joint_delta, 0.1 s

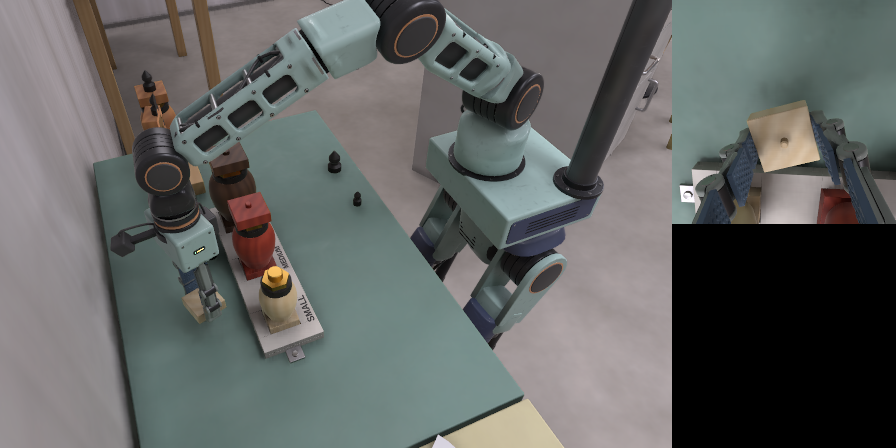R joints -19 47 -21 74 18 62 -22, 629 75 977, 0 1 -100, 32 -95 -1, 51. Torso joints 400. Base. Camera 633 652 1673, -28 -65 -70, -92 40 0

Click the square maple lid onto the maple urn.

R472448479516489542567490
